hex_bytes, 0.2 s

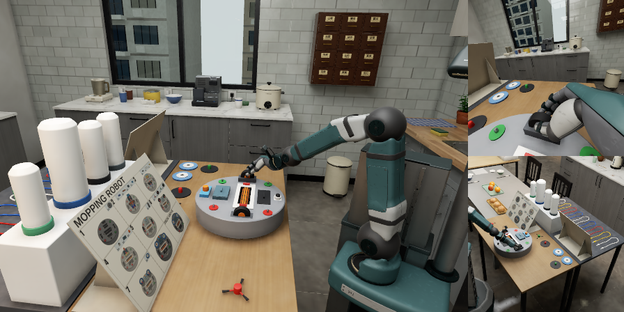R 73 521 1120, -74 67 8, 13 2 99, 12, tips 16 32 124, 24 58 125, 8 59 125. Base. Camera 1495, 1 37 93, 100 -2 0

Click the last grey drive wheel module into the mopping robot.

7B67FF848800800800FFF800800800800800800800800800800800800
